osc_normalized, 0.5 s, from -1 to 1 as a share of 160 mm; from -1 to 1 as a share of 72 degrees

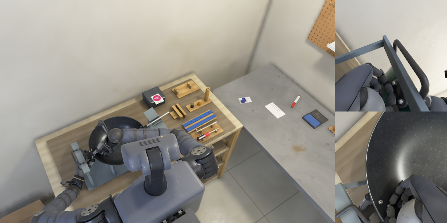R 529 109 167, 3 85 -52, 45 -48 -75, 0, tips 17 36 106, 18 57 108, 6 43 74, -10 40 66, -21 39 60. L 533 110 165, 0 -93 37, -100 1 0, 0, tips 18 -36 107, 19 -55 108, 7 -44 68, -10 -41 60, -22 -41 55. Base. Camera -295 183 1478, 52 -34 -78, -52 -85 2

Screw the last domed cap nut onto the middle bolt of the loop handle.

[0.004, 0.001, -0.001, 0.002, 0.020, -0.006, 1.00, 0.006, 0.013, -0.020, 0.007, -0.025, -0.017, 0.000, -0.001, -0.014, 0.001, 0.000, -0.014, 0.005, 0.000, -0.020, 0.000, 0.000, 0.000, 0.000, 0.000, 0.000, 1.00, 0.000, 0.000, 0.000, 0.000, 0.000, 0.000, 0.000, 0.000, 0.000, 0.000, 0.000, 0.000, 0.000, 0.000, 0.000, 0.000, 0.000, 0.000]
